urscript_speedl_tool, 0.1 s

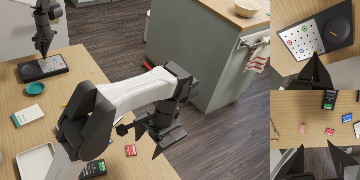R 86 618 405, -3 100 -6, -61 3 79, 75. L -350 693 905, -1 100 -1, -100 -1 4, 2. Camera 736, 6 69 72, 100 -9 0

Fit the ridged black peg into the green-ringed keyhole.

speedl(in_tool([0.000, 0.000, 0.000, 0.00, 0.00, 0.00]), a=5) # right
rq_move(0) # right
speedl(in_tool([-0.010, -0.006, -0.075, 0.02, -0.04, 0.00]), a=5) # left
rq_move(255) # left
